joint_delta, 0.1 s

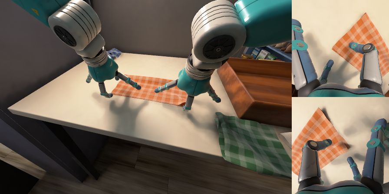R joints 79 23 -93 93 55 -70 -84, 467 -36 38, 37 0 -93, -93 -1 -37, 57, tips 0 -36 123, 91 0 113, 0 35 123, -96 0 109. L joints 88 50 -116 112 -129 49 101, 463 218 39, 37 0 -93, 93 2 37, 57, tips 0 35 123, 96 0 109, 0 -35 123, -96 0 109. Torso joints 524. Base. Head 14 40. Camera 158 21 277, 74 19 -65, 25 -97 0

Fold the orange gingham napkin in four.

R511514512520526489494503t500499500i503500498m500502500r499500499 L527504491504549490459503t500501500i500500500m500498500r500500500 E500500
